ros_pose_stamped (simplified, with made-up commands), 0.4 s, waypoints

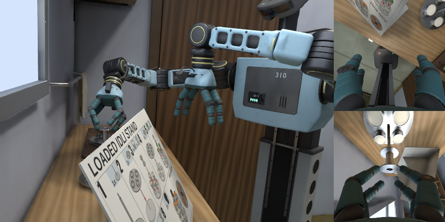R 578 -279 190, 44 48 -76, -72 69 2, 39, tips 19 -27 131, 19 28 131, -19 19 130, -19 -20 129. L 408 -58 246, 0 0 -100, 0 -100 0, 112, tips 19 66 131, 19 -66 131, -19 -66 131, -19 66 131. Base. Camera 1002 455 386, -67 -72 -17, -74 67 7
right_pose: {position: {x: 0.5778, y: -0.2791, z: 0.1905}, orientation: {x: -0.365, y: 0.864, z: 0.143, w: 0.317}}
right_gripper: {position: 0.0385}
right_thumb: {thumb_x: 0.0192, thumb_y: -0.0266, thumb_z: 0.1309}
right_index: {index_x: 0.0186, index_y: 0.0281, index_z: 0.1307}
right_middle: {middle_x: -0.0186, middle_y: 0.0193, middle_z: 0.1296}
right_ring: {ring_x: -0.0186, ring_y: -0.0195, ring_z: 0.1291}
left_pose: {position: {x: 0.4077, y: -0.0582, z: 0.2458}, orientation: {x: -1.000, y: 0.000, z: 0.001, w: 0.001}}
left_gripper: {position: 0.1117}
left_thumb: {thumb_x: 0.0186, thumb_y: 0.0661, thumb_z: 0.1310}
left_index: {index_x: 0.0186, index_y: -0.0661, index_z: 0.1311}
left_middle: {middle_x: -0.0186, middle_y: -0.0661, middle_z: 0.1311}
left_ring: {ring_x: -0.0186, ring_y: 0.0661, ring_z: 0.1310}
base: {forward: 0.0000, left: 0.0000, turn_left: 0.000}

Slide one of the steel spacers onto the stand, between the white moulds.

right_pose: {position: {x: 0.5774, y: -0.2793, z: 0.1084}, orientation: {x: -0.369, y: 0.858, z: 0.144, w: 0.327}}
right_gripper: {position: 0.0247}
right_thumb: {thumb_x: 0.0181, thumb_y: -0.0224, thumb_z: 0.1300}
right_index: {index_x: 0.0176, index_y: 0.0193, index_z: 0.1290}
right_middle: {middle_x: -0.0186, middle_y: 0.0192, middle_z: 0.1297}
right_ring: {ring_x: -0.0186, ring_y: -0.0204, ring_z: 0.1297}
left_pose: {position: {x: 0.4080, y: -0.0581, z: 0.2459}, orientation: {x: -1.000, y: 0.000, z: 0.001, w: 0.000}}
base: {forward: 0.0000, left: 0.0001, turn_left: 0.000}
